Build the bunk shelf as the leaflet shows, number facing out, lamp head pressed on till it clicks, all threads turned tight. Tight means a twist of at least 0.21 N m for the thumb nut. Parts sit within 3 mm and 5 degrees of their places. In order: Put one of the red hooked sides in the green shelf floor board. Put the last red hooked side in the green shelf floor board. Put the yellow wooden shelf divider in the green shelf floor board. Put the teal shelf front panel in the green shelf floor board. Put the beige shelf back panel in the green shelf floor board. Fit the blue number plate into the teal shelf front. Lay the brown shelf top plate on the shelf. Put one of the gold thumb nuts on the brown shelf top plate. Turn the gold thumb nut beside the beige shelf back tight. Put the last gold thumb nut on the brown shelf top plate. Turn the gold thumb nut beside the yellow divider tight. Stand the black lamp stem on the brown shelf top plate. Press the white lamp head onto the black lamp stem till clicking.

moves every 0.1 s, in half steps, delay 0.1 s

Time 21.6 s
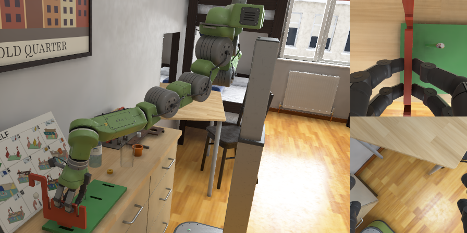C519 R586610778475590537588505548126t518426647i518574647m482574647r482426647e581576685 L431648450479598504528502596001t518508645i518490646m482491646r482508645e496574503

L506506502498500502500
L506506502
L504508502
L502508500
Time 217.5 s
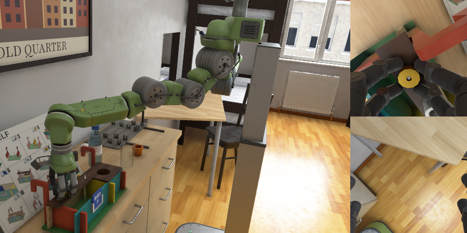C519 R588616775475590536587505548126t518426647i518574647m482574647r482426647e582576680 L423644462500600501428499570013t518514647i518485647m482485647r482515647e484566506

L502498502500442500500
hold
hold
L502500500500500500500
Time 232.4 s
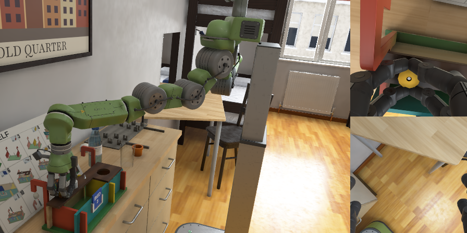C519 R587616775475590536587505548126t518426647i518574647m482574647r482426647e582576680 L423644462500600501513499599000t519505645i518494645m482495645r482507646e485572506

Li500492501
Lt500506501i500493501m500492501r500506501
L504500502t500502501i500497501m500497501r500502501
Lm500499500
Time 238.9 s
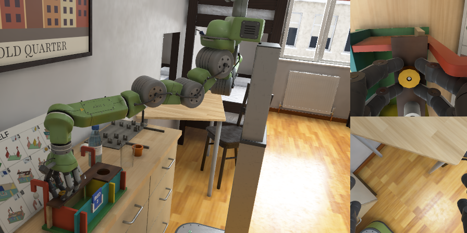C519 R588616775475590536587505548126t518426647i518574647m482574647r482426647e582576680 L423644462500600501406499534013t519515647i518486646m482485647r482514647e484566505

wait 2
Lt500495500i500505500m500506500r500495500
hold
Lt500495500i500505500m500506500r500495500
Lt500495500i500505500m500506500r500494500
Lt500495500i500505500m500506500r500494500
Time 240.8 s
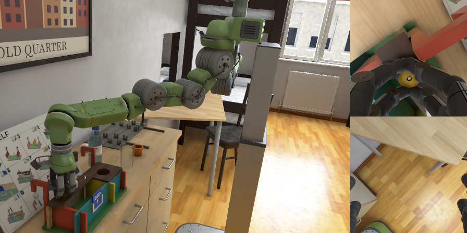C519 R587616775475590536587505548126t518426647i518574647m482574647r482426647e582576680 L423644462500600501453499588000t519502645i518496646m482499645r482505646e484569506

L502498500500612502500t499493496i500515493m500513493r500484492
L502498500500590500500i500515492m500514493
L502498500500548500500t499493496
Lt499492496i500518491m500514492r500481490
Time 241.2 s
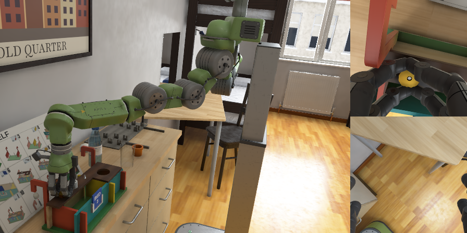C519 R588616775475590536587505548126t518426647i518574647m482574647r482426647e582576680 L423644461500600501511499599000t519501645i518494647m482499645r482507647e485571506

Lt499491495i500521489m500516490r500478488
Lt499490494i500523487m500518489r500476487
L502498502t499491495i500521489m500516491r500478488
Lt499499498i500511494m500505496r500488493
Lt499510501i500498498m500492500r500501498
Lt499514503i500492500m500486502r500507500
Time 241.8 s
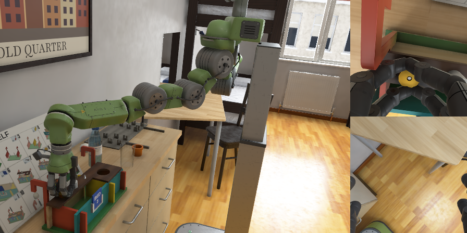C519 R587616775475590537587505548126t518426647i518574647m482574647r482426647e582576680 L423645462500600501513499599000t519502644i518493646m482499644r482508646e485572506

Lt499514504i500491501m500486503
Lt499510502i500492501m500487503r500506501
Lt500504500i500497500
Lt500500499m500498500r500501500
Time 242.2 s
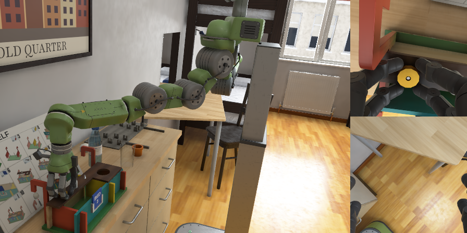C519 R588616775475590536588505548126t518426647i518574647m482574647r482426647e582576680 L423644462500600501513499599015t518516647i518485647m482485647r482514647e485572506

L502498498500482500500t500498500i500501500m500502500
L502498500500448500500t500498500
L502498500500420500500
L504500500500410498500
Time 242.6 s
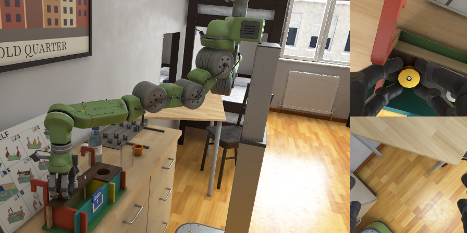C519 R588616775475590536588505548126t518426647i518574647m482574647r482426647e582576680 L423644462500600501480499598013t518515647i518485647m482485647r482515647e484570506

L502498500500408498500
L502498500500408500500
L502498500500408500500
L502500500500408500500
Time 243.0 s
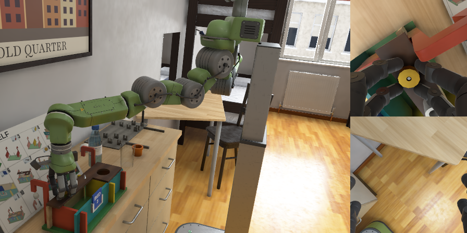C519 R587616775475590536587505548126t518426647i518574647m482574647r482426647e582576680 L423644462500600501423499564013t518515647i518485647m482486647r482515647e484566506

L502498500500424500500
L502498502500460500500
hold
hold
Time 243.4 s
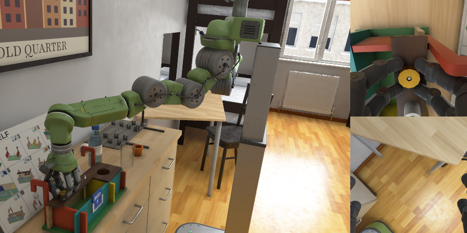C519 R588616775475590536587505548126t518426647i518574647m482574647r482426647e582576680 L423644462500600501406499533013t518515647i518485647m482486647r482515647e484566506

hold
Lt500495500i500505500m500506500r500494500
hold
Lt500495500i500505500m500506500r500494500
Lt500495500i500505500m500506500r500494500
Lt500497500i500501500m500505500r500499500
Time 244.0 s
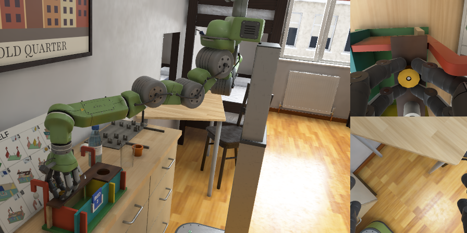C519 R588616775475590536587505548126t518426647i518574647m482574647r482426647e582576680 L423644462500600501406499534004t518510647i518489647m482491647r482510647e484566506

Lt500495497i500508496m500509496r500491496
Lt500489494i500517491m500517490r500483491
Lt500485491i500523487m500522486r500477487
L502498500500506500500i500520489
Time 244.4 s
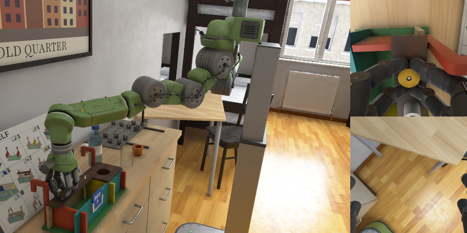C519 R587616775475590536587505548126t518426647i518574647m482574647r482426647e582576680 L423645462500600501406499534000t519507646i518495645m482494646r482506646e484566506

L502496500500520500500t499486493m500521488r500480489
L502496500500546502500i500518491
L502498500500580502500
L502496500500602502500t500504501i500500502m500498501r500499501
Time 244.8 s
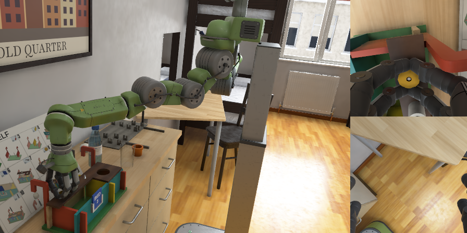C519 R587616775475590536587505548126t518426647i518574647m482574647r482426647e582576680 L423645462499600501417499556000t519504644i518497644m482497645r482503644e484568506

L502496500500608500500t499503501i500499501m500500501r500500501
L502496500500610502500t499497499i500508496m500508497r500490496
L502500500500612502500t499488495i500519490m500517491r500479489
L502500500500590500500t499489494i500523487m500518489r500476486
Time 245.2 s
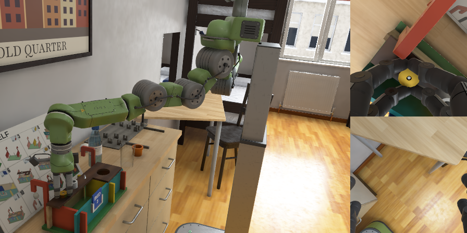C519 R588616775475590536587505548126t518426647i518574647m482574647r482426647e582576680 L423644462499600501482499598000t519503644i518492646m482499645r482508647e485571506

L502500500500548500500t499490495
Lr500474486
Lm500516491r500474486
hold
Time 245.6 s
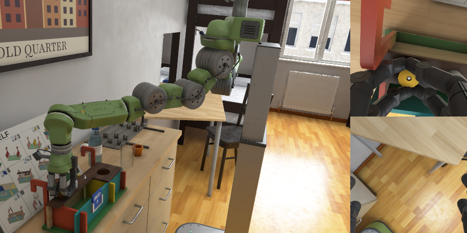C519 R588616775475590536587505548126t518426647i518574647m482574647r482426647e582576680 L423645462500600501513499599000t520501644i518492646m482500644r482510647e485572506

Lt499492496i500522489m500514492r500476487
L502498500500502500500t499500499i500512494m500504497r500486493
Lt499509502i500499499m500491502r500499498
Lt499512503i500494500m500485503r500504499
Lt499511502i500493500
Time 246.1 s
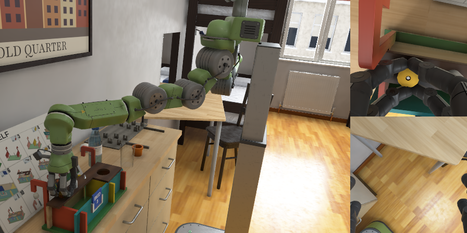C519 R588616775475590536588505548126t518426647i518574647m482574647r482426647e582576680 L423645462500600501513499599000t520507645i518491646m482497644r482510647e485572506

Lm500489502r500504500
Lt499502500m500496500
Li500499500m500499500
L502498500500482500500t500499500
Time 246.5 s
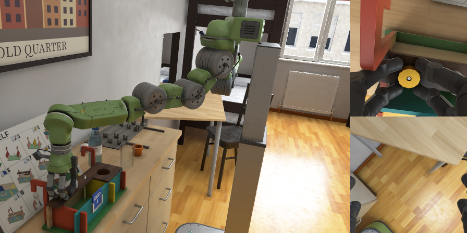C519 R587616775475590536587505548126t518426647i518574647m482574647r482426647e582576680 L423644462500600501513499599014t518515646i518485646m482485646r482514646e485572506

L502498500500448500500i500501500
L502498500500420500500
L502500500500408500500
L502500500500408498500
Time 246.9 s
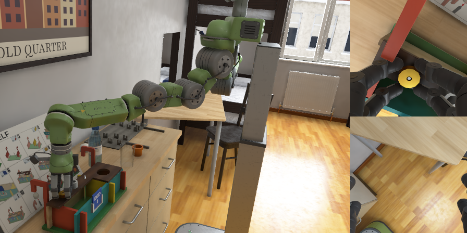C519 R588616775475590536587505548126t518426647i518574647m482574647r482426647e582576680 L423645462499600501464499593013t519515646i518486646m482485646r482514646e484569506

L502498500500408498500
L502498500500408500500
L502498502500408500500
L502498502500426500500
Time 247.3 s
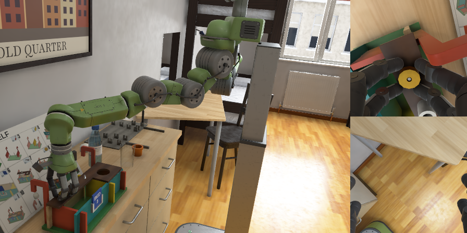C519 R587616775475590536587505548126t518426647i518574647m482574647r482426647e582576680 L423645462500600501413499549013t519515646i518486646m482485646r482514646e484566506

L502498500500460500500
hold
hold
hold
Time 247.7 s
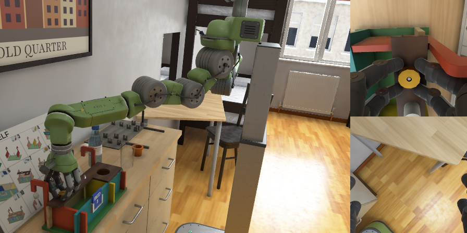C519 R588616775475590536587505548126t518426647i518574647m482574647r482426647e582576680 L423645462499600501406499533013t519515646i518486646m482485646r482514646e484566506

Lt500496500i500504500m500504500r500495500
hold
Lt500496500i500504500m500505500
Lt500496500i500504500m500505500r500495500
Lt500496500i500504500m500505500r500495500
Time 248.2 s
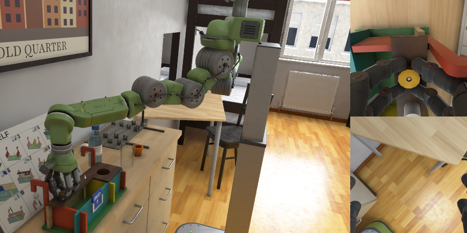C519 R588616775475590536587505548126t518426647i518574647m482574647r482426647e582576680 L423645462499600501406499534003t519510646i518490646m482490647r482510647e484566506

Lt500496500i500504500m500505500r500499500
Lt500496500i500505500m500505499r500501499
Lt500495498i500507497m500508496r500491496
Lt500490495i500515492m500515492r500482492
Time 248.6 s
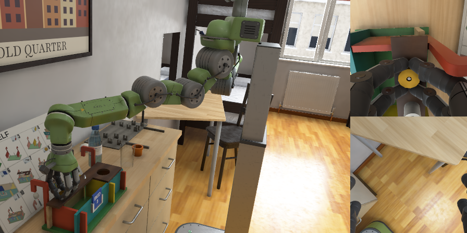C519 R588616775475590536587505548126t518426647i518574647m482574647r482426647e582576680 L423645462499600501406499534000t519507647i518493647m482493647r482509646e484566506

Lt500490494m500515492r500482492
L502498500500516500500t500490495i500516492m500515493r500482492
L502498500500552500500t499489495i500518491m500517492r500481491
L502498500500582502500t499488493i500520489m500519490r500478489
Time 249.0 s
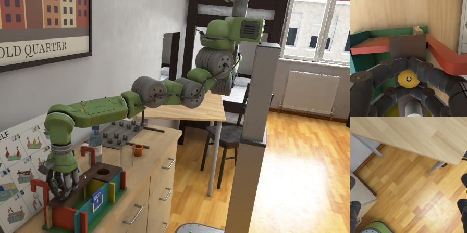C519 R587616775475590536587505548126t518426647i518574647m482574647r482426647e582576680 L423645462500600501413499549000t519504645i518493646m482496645r482507646e484567506

L502498500500592502500t499487493i500523488m500520489r500476487
L502496500500592502500r500475487
L500498502500592500500
L502496502498594500500t499490495i500520490m500514492r500480490
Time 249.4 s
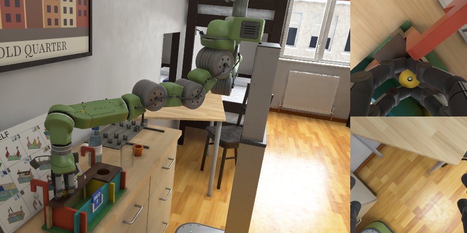C519 R587616775475590537587505548126t518426647i518574647m482574647r482426647e582576680 L423645462499600501454498589000t520501644i518495645m482499644r482506646e484569506

L502496500500594502500t499491495i500521489m500515491r500477488
L502498500500576502500t499491495i500523487m500516490r500475486
L502500502500540500500t498491495i500525486m500517490
L504500504500514500500
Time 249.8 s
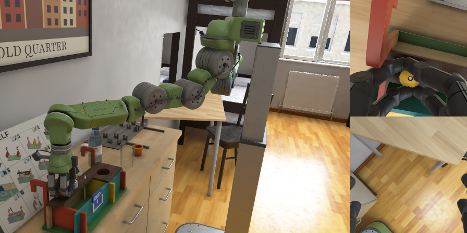C519 R588616775475590537587505548126t518426647i518574647m482574647r482426647e582576680 L423644461500600501512499599000t520499643i518491647m482500644r482508648e484572506

Lr500473485
Lt498492496
L502498502500500500500
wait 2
L502498502
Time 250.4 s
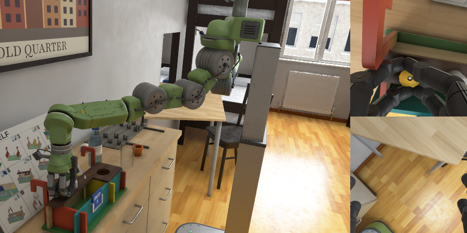C519 R587616775475590537587505548126t518426647i518574647m482574647r482426647e582576680 L423645461499600501513499599000t520499643i518490648m482500643r482509648e485572506

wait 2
Lt498493495m500516490r500473485
Li500526486m500515491r500474485
Lt499494495i500525486m500514490r500475485
Lt499500498i500517491m500507495r500483490
Lt499511501i500503496m500493500r500497496
Lt499518504i500493500m500483503r500508500
Lt499519505i500492501m500483504r500509501
Lt499515505r500509501
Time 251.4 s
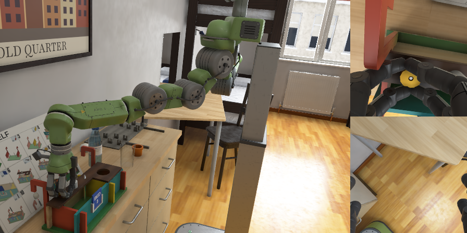C519 R587616775475590537588505548126t518426647i518574647m482574647r482426647e582576680 L422644461499600501513499599006t520511644i518488646m482490645r482511646e485572506

L502498500500492500500t499504501i500497500m500496501r500504500
L502498498500458500500t499499500r500500499
L502500500500424500500t499497500i500501500m500501500
L504500500500406500500i500501500r500498500
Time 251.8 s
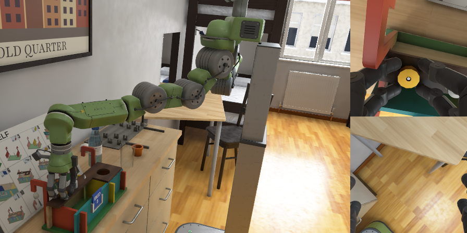C519 R588616775475590536588505548126t518426647i518574647m482574647r482426647e582576680 L422644462500600501501499600019t519518646i518483647m482483646r482517647e484571506

L504500502500408498500t500498500m500502500
L502498500500440500500
L502498500500478500500i500501500
hold
